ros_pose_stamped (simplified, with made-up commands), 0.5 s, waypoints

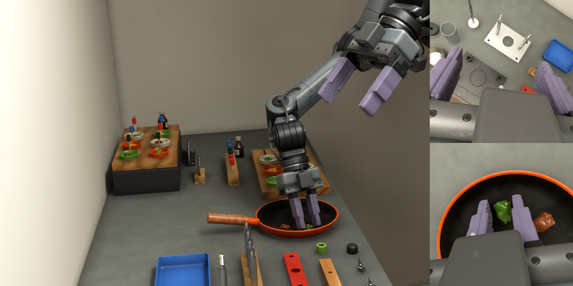R 416 -25 24, -7 43 -90, 99 16 0, 28. L 462 383 420, 67 22 -71, 31 -95 0, 94. Base. Camera 792 1320 673, -12 -95 -30, -99 15 -7
right_pose: {position: {x: 0.4163, y: -0.0252, z: 0.0243}, orientation: {x: -0.633, y: -0.741, z: -0.144, w: 0.172}}
right_gripper: {position: 0.0282}
left_pose: {position: {x: 0.4618, y: 0.3833, z: 0.4200}, orientation: {x: -0.912, y: -0.143, z: -0.379, w: 0.060}}
left_gripper: {position: 0.0940}
base: {forward: 0.0000, left: 0.0000, turn_left: 0.000}

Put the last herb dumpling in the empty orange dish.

right_pose: {position: {x: 0.4166, y: -0.0250, z: 0.0235}, orientation: {x: -0.632, y: -0.742, z: -0.143, w: 0.173}}
right_gripper: {position: 0.0206}
left_pose: {position: {x: 0.4619, y: 0.3835, z: 0.4201}, orientation: {x: -0.912, y: -0.143, z: -0.379, w: 0.060}}
base: {forward: -0.0001, left: 0.0000, turn_left: 0.000}
